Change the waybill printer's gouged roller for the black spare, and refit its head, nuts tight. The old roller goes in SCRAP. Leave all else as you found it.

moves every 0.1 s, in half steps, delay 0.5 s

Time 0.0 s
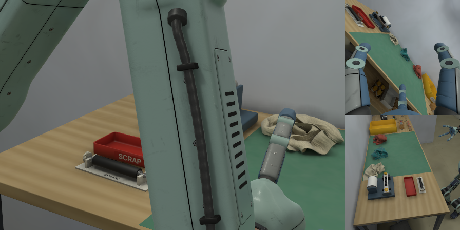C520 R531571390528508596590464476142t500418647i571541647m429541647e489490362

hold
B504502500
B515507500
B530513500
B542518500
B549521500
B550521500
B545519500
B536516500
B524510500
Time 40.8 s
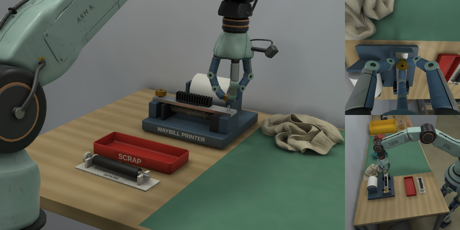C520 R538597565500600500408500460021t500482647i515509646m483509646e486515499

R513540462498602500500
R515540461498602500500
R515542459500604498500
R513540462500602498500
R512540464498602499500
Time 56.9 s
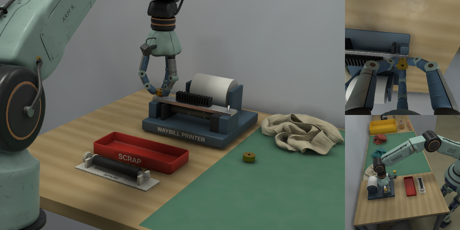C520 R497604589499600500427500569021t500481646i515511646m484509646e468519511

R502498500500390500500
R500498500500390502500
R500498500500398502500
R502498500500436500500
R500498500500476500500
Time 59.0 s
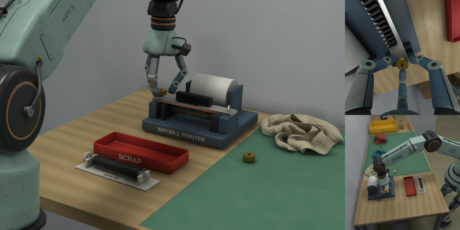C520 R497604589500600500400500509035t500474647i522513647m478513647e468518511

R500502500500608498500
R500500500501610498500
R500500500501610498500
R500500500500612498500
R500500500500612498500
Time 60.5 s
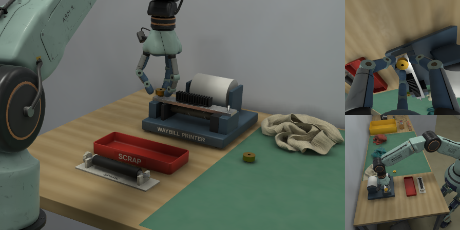C520 R497604589500600499600500503035t500474647i522512647m478513647e468519511

R500500500501612498500
R500500500501602498500
R500498500500564498500
hold
R498500500500502500500
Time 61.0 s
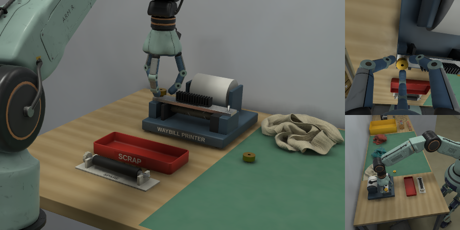C520 R497604589500600500543500410035t500474647i522512647m478513647e468519511

hold
R500500500t500505500i495497500m504497500
hold
R500502500500498500500t500505500i495497500m505497500
R500502500500496500500t500505500i495497500m505497500
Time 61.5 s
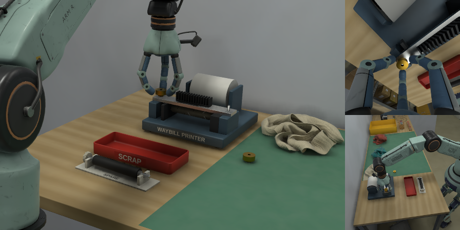C520 R497604589500600500484500401035t500474647i522512647m478513647e467518511

R500500500500496500500t500505500i499499500m505497500
R500500500500496500500t500503499i495497498m504498498
R500502500500488500500t500506496i490494494m509495494
R500502500500452502500t500509495i486492492m512493492
R500500500499412502500t500507497i490494495m510495495
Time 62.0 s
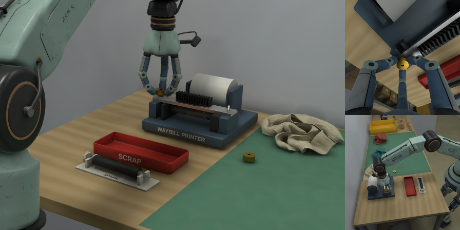C520 R497604589500600500486500401024t500479647i517510647m482510647e467518511

R500498500499392502500
R500498500500392502500t500508497i490493495m512496495
R500498500500392502500t500509496i488492494m513496494
R500498500500388502500t500510496i487491493m515495493
R500498500500390502500
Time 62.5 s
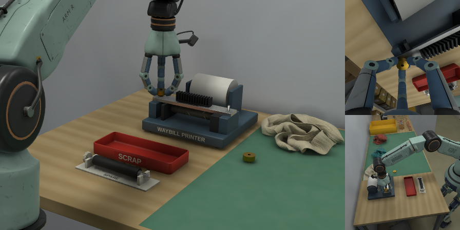C520 R497604589500600500523500403022t500481646i516510646m483508646e468519511

R500498498500390502500
R500498500499390502500
R500498500499390502500
R500498500500392502500
R500498500500390502500
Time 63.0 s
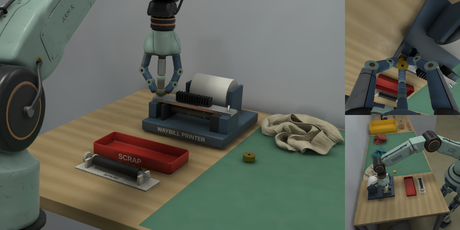C520 R497604589500600500595500470022t500481646i515510646m483508646e467518511

R500498500499390502500
R500498500499390502500
R500498500500392502500
R500498500500390502500
R500498500499390502500t500510495i488491493m515496493
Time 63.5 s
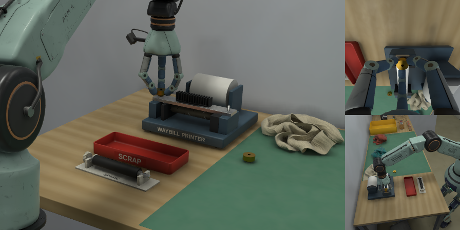C520 R497604589500600500575500566022t500481646i516509646m483508646e467518511

R500498500499388502500
R500498500500390502500
R500498500500390502500
R500498500500390502500
R498498500500390502500
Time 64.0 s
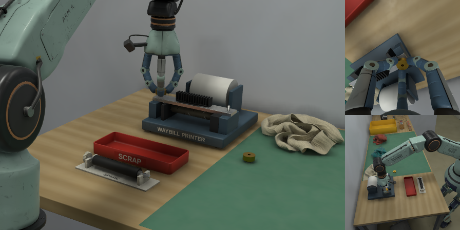C520 R497604589500600500480500598022t500481646i516509646m483509646e468518511

R498498500500390502500
R500498500500388502500
R500498498500388502500
R500498498500390500500
R500498500500392500500
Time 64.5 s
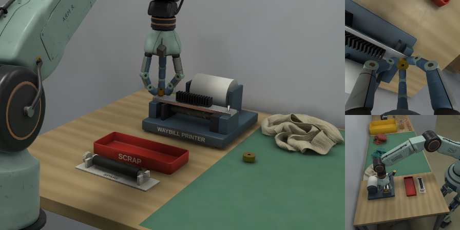C520 R497604589500600500406499534022t500481646i517509647m484509646e468518511

R500498500499398502500
R500498498500436502500
R500498500500476500500
Ri486492493m513495494
hold
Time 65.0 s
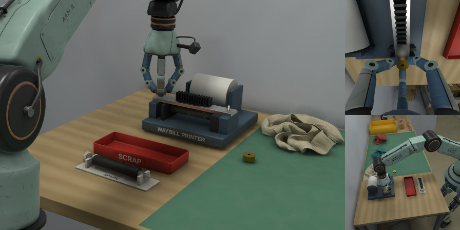C520 R497604589500600500423500436022t500481646i517509647m484509646e467518511

hold
hold
hold
R500496498
hold
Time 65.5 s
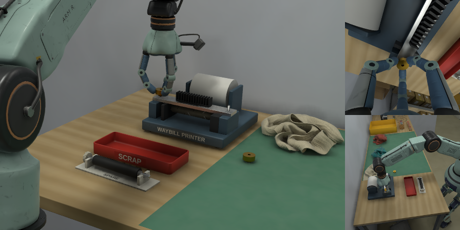C520 R497604589500600500445500416022t500481646i517509647m484509646e468519511

hold
R500496498500502500500t500507497i489494495m510496496
R500496500500510500500t500503499i496498499m503499499
R500496500500548500500t500499500i501501500m499501500
R500498498501588498500t500497500i503502500m497501500
R500498498501608498500t500496500i503503500m496502500
R498500500500610498500i502502500
R500502500500612498500i503502500
R500502500500610498500t500499500m498501500
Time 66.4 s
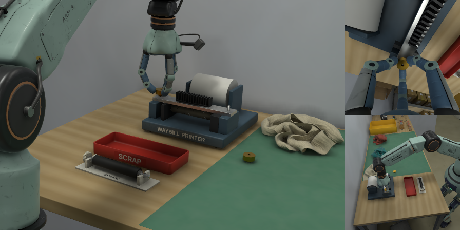C520 R497603589500600500439500421023t500480646i517509647m484510647e468519511

R500500500500610498500t500499500
R500500500500610498500
R500500500500612498500t500499500
R500500500501610498500
R500500500501608498500
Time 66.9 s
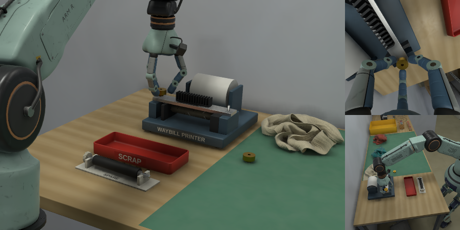C520 R497603589500600500402500521033t500476646i522512647m479512647e467518511

R500500500500610498500
R500500500500610498500
R500500500501610498500
R500500500501610498500
R500500500500610500500
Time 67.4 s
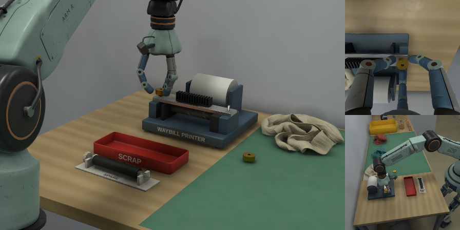C520 R497603589500600500459500591035t500475646i522512647m478513647e467518511

R500500500500610500500
R500500500500610498500
R500500500500608498500
R500500500501610498500
R500500500501610498500
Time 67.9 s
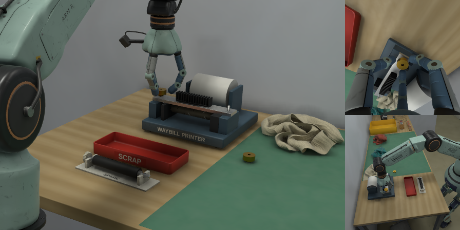C520 R497603589500600500566500575035t500475646i522512647m478513647e467518511

R500498500500610498500
R500500500500612498500
R500500500500610498500
R500500500500608498500
R500500500500610498500
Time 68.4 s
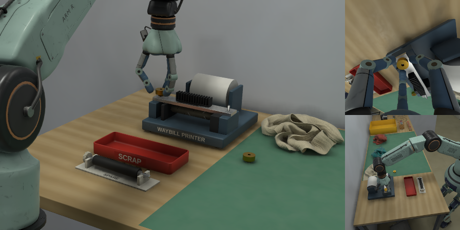C520 R497603589500600500600500491035t500475646i522512647m478513647e468518511

R500500500500610498500
R500500500500604498500
R500500500500566498500
hold
hold
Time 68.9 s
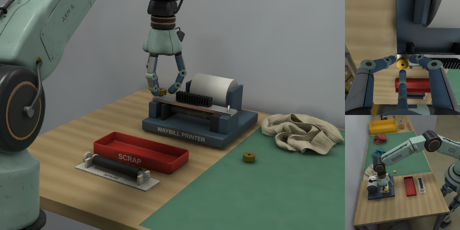C520 R497603589499600500543500410035t500475646i522512647m478513647e468518511

hold
hold
hold
R500502500
hold
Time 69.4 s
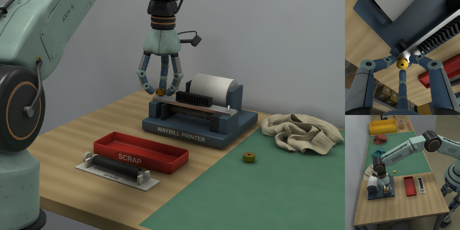C520 R497603589500600500484500401035t500475646i522512647m478513647e468518511

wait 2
Rt500504500i494497499m504497500
R500502502500498500500
Rt500504500m504497500
R500500500500496500500t500504500i499500500m505497500
Rt500504500m505497500
R500500500500488500500t500502500m501500500
R500500500500450500500t500503498i494496497m505497497
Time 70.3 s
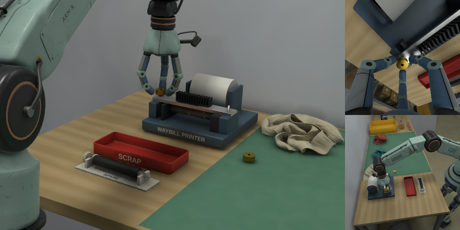C520 R497603589500600500484500401030t500477646i520511647m480512647e468518511

R500500500500412502500t500506497i489494495m510495494
R500500500500394502500i491494496m510495495
R500500500500392502500t500507497i491494496m510495495
R500498500500390502500t500508497i490494496m512495495
R500498500500388502500t500509496i489493494m513494493
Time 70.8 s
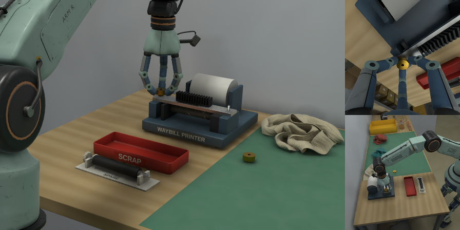C520 R497604589500600500495500400025t500480647i518511647m483510648e468519511

R500500500499390502500t500510496i488493494m515493493
R500500500499390502500
R500498500500392502500
R500498500500390502500
R500498500499390502500
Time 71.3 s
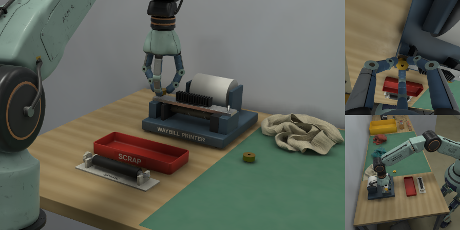C520 R497604589500600500587500450022t500481646i516509646m483509647e467518511

R500498500499388502500
R500498500500390502500
R500498500500392502500
R500500500499392502500
R500500500499390502500
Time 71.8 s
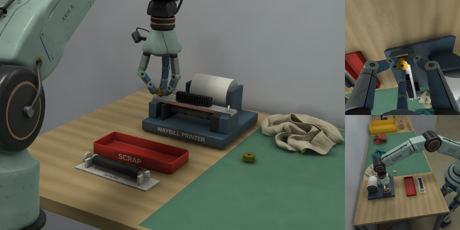C520 R497604589500600500587500549022t500481646i516509646m483509647e467519511

R500498500500390502500
R500498500500390502500
R500498500499390502500
R500498500499390502500
R500498500500392502500
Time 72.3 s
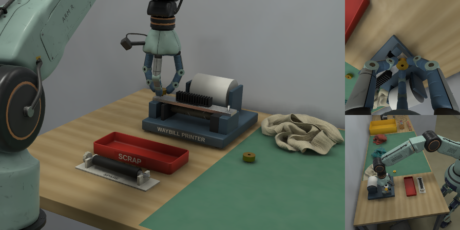C520 R497604589500600500502500600022t500481646i516509646m484509647e467518511

R500498500500390502500
R500498500500390502500
R500498500500390502500
R500498500500390502500
R500498500500390502500
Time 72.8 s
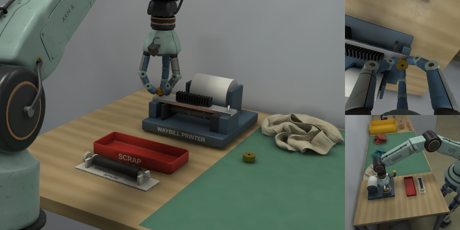C520 R497603589500600500421500561022t500481646i516509646m484508647e468518511

R500498500500392500500
R500498500500398500500
R500498500498436500500
R500500500498476500500
hold
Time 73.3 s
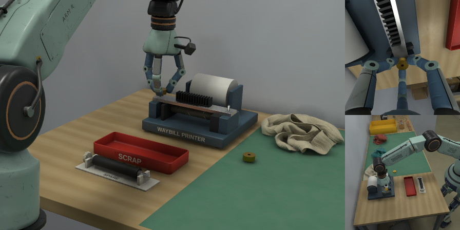C520 R497603589499600500411500454022t500481646i517509646m484509647e468518511

hold
Rt500507497i491495496m511495495
R500498500500510500500t500503499i497498499m504498499
R500498500502546500500t500499500i501501500m499500500
R500500500501584498500t500497500i502502500m497501500
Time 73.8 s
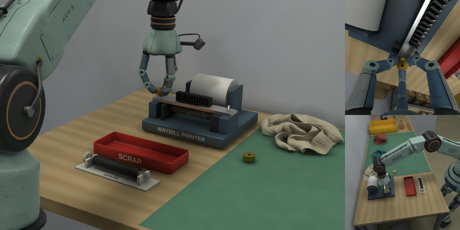C520 R497603589500600500444500417022t500481646i516509646m484509647e468519511

R500500500500600498500t500495500i503503500m495502500
R498500500500604498500
R500500500500604498500i502501500m497502500
R500500500500604498500
R500500500500604498500t500499500i501500500
R500500500501604498500
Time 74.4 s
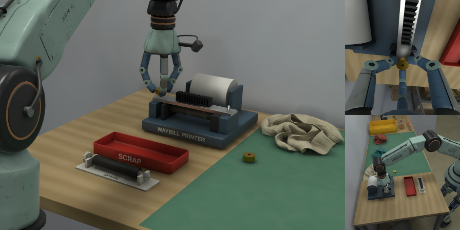C520 R497603589500600500414500448027t500479646i519511647m481511647e467518511

R500500500501604498500i501501500
R500500500500606498500
R500500500500604500500
R500500500501604498500
R500500500500604498500
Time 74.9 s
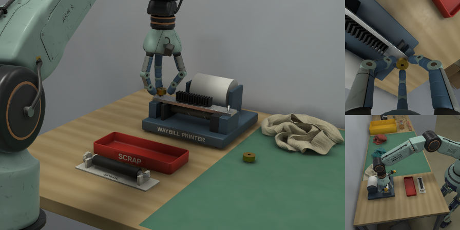C520 R497603589500600500414500551034t500475647i521512647m478513647e467518511

R500500500500604500500
R500500500500606498500
R500500500500604498500
R500500500501602498500
R500500500501604498500
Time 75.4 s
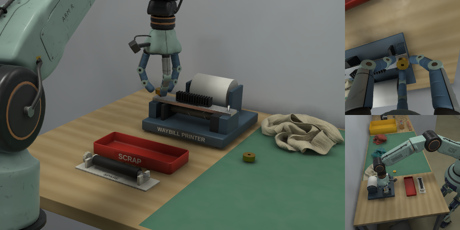C520 R497603589500600500485500599035t500475647i522513647m478513647e467518511

R500500500500606498500
R500500500500596498500
R500500500500560498500
R500500500500522500500
hold
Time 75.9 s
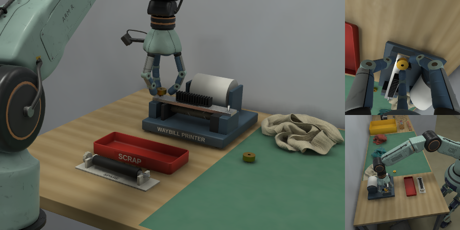C520 R497603589500600500581500559035t500475647i522513647m478513647e467518511

hold
R500500500500498500500t500505500i496497500m506497499
R500500500500496500500
Rt500505500i496497500
R500500500500496500500t500505500i495497500m504498500
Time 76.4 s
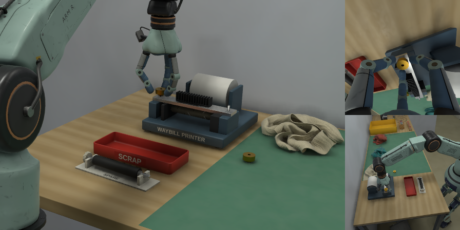C520 R497603589500600500599500516035t500475647i522513647m478513647e468519511

R500500500500496500500t500500499i495498500m500500501
R500500500500488500500t500502499i497499499m502499499
R500502500500454500500t500506497i493496496m508495496
R500502500500416502500t500509496i491494494m511494494
R500500500500398502500t500508497
R500500500500396502500t500509497i491493495m512495495
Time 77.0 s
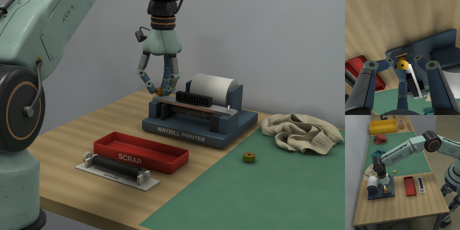C520 R497603589500600500598500519025t500480647i518510647m483510647e468519511

R500498500500396502500t500510496i490492494m513495494
R500498500499398502500i488491493m514494493
R500500502499398502500t500511495
R500498502500396502500
R500498500500396502500m514495494
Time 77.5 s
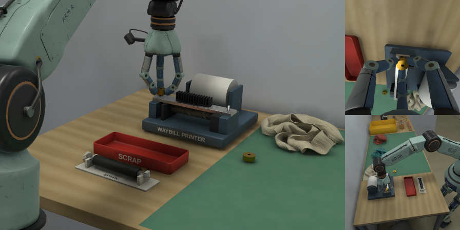C520 R497603589500600500575500566022t500481646i516510646m483508646e467518511

R500498500500398502500
R498498500500396502500
R498498500500396502500
R500498500500396502500i489490493
R500498500499396502500
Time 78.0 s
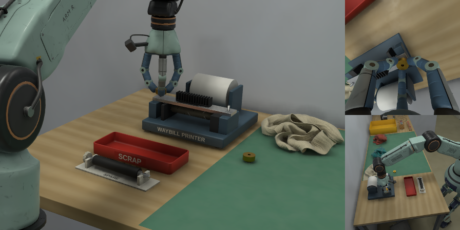C520 R497603589500600500477500597021t500481646i516510646m484508646e468518511

R500498500499396502500
R500500500500396502500
R500498498500396502500
R500496498500396502500i486492494
R500496500500396502500
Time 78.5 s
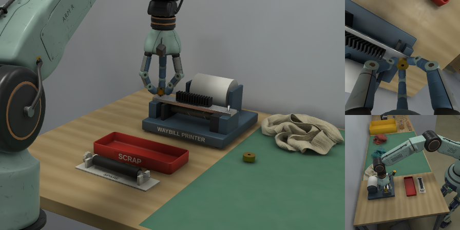C520 R497603589500600500410500544021t500481646i516510646m484508646e468518511

R500494500500402502500
R500490500500440500500
R500488500500480500500
R500492500t500510496i485492492m511492494
hold
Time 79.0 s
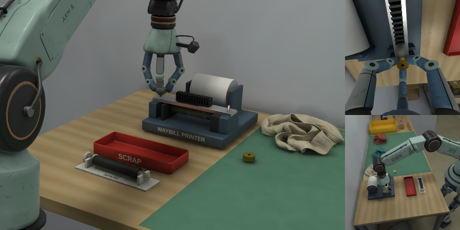C520 R497603589500600500413500450022t500481646i518508646m485510646e468518511

hold
R493484498500528500500
R483470496500558498500
R463480492500582498500
R446502488500598498500
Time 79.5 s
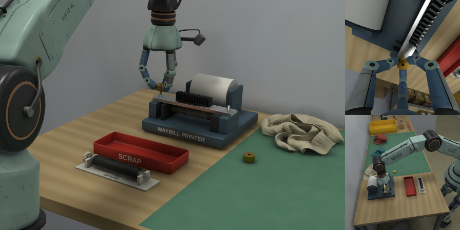C520 R497601589500600500445500416022t500481646i518509647m485510646e467518510

R437526486500608498500
R438542488500608498500
R441552487500608498500
R443556487500610498500
R445558487501610498500
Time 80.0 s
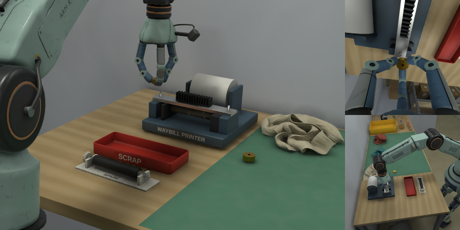C520 R493597588500600500418500443022t500481646i517509646m484509646e465514509

R450558489501606498500
R465552492500590500500
R483546496500570500500
R494538499500542500500
R500528498
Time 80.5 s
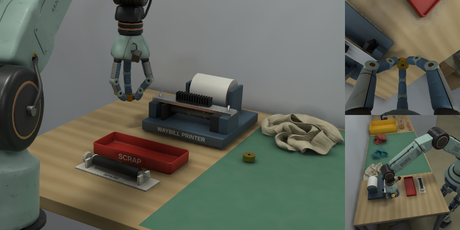C520 R475610584500600500413500549022t500481646i517509646m484509646e457511508

R501514498500502500500
hold
R500500500
hold
Rt500508497i490494495m509495496
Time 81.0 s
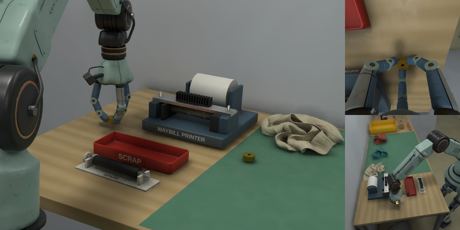C520 R468622583500600500459500591022t500481646i517509646m484509646e455514511

Rt500503499i496498499m503498499
R500498500t500499500i501501500m499500500
Rt500497500i503502500m497502500
R500496500t500495500i504502500m496502500
R500486500t500485500i512507500m487508500
R502472501500504500500t500488500i510506500m489507500
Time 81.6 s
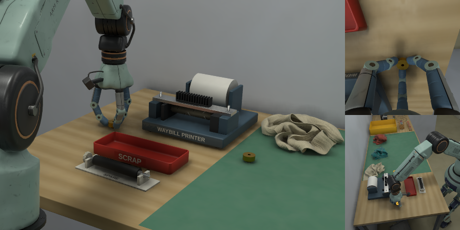C520 R468624583500600500460500592022t500480647i517509647m484509646e455515512

R515450501500518500500t500493500m492505500
R531428499500532500500
R550418496500540500500
R565420495500544500500
R577428494500546498500
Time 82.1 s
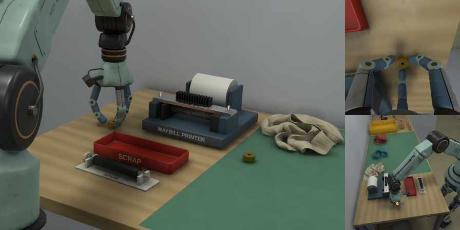C520 R469621583500600500461500592046t500467647i527515647m474515647e455513511

R584442492500546498500
R597460491500546500500
R605478491500546500500
R605488491500544498500
R599490492500540498500
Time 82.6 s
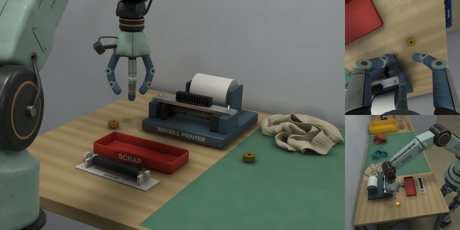C520 R481602582499600500493500600052t500466647i529517647m471517647e458507505

R579490493500532498500
R554494495500522500500
R526498498500512500500
hold
hold
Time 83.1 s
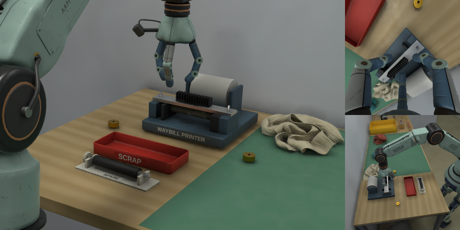C520 R510593579500600500538500593052t500466647i529517647m471517647e472511504

hold
hold
R500518502
R500536502
R498540500
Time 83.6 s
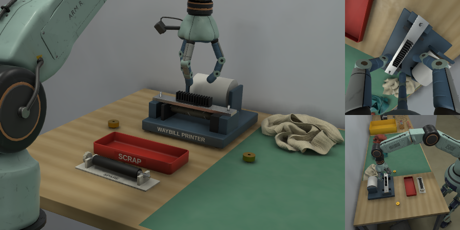C520 R518592578499600500548500588052t500466647i529517647m471517647e476514504

R498534500
R500528500
R500524500
R500514500
R500506500
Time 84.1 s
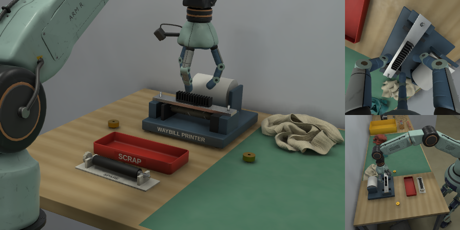C520 R518597579500600500548500588052t500466647i529517647m471517647e476516505

hold
hold
Rt500506500i496498500m503498501
Rt500504502i497499501
Rt500504502i497499501
